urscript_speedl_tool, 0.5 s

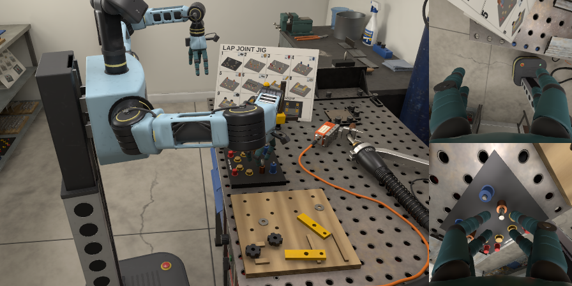R 137 707 1047, -10 99 9, -64 0 -77, 31, tips 18 -23 131, 19 24 131, -19 23 131, -19 -23 131. L -74 570 1525, 0 100 0, 27 0 -96, 112, tips 19 66 131, 19 -66 131, -19 -66 131, -19 66 131. Base. Camera 777, -1 53 85, 100 1 0

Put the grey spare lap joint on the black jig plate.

speedl(in_tool([-0.136, -0.064, -0.016, 0.08, 0.08, 0.38]), a=5) # right
rq_move(78) # right
set_thumb([0.000, -0.049, 0.000]) # right
set_index([0.000, 0.048, 0.000]) # right
set_middle([0.000, 0.050, 0.001]) # right
set_ring([0.000, -0.050, 0.000]) # right
speedl(in_tool([0.000, 0.000, 0.000, 0.00, 0.00, 0.00]), a=5) # left
rq_move(0) # left
set_thumb([0.000, 0.000, 0.000]) # left
set_index([0.000, 0.000, 0.000]) # left
set_middle([0.000, 0.000, 0.000]) # left
set_ring([0.000, 0.000, 0.000]) # left
set_base([0.000, 0.000, 0.000])
